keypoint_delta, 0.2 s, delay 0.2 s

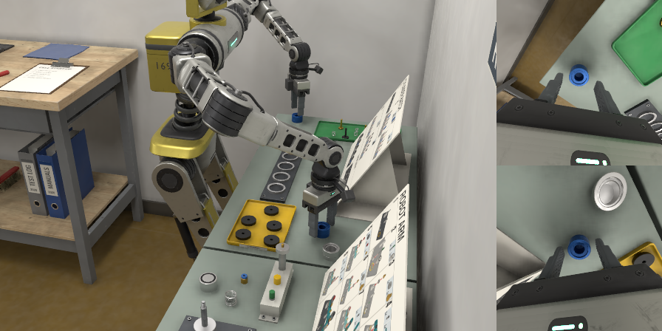R 177 797 1122, 0 100 0, -71 0 -71, 60. L 169 771 1817, -1 100 0, 26 0 -97, 60. Base. Camera 821, -1 48 87, 100 1 0

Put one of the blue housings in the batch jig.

R500500500458500458542500542 B500500500
